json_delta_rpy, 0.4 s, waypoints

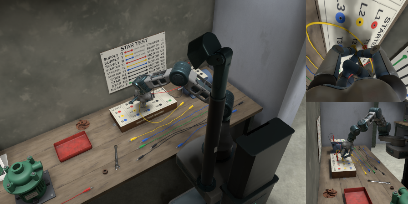R 645 111 866, 36 -22 -91, 76 -49 42, 0, tips 0 -20 158, 12 0 152, 0 -23 98, -7 0 151. Base. Camera -532 624 2006, 67 -32 -67, -49 -87 -7

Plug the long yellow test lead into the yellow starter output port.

{"arm": {"position": {"x": -0.7, "y": -0.8, "z": -19.0}, "rotation": {"roll": -0.2, "pitch": 0.4, "yaw": 0.1}, "thumb": {"thumb_x": 0.0, "thumb_y": 0.1, "thumb_z": 0.0}, "index": {"index_x": -13.8, "index_y": 0.0, "index_z": -8.3}, "middle": {"middle_x": 0.0, "middle_y": -0.6, "middle_z": 0.1}, "ring": {"ring_x": 13.8, "ring_y": 0.0, "ring_z": -9.3}}}
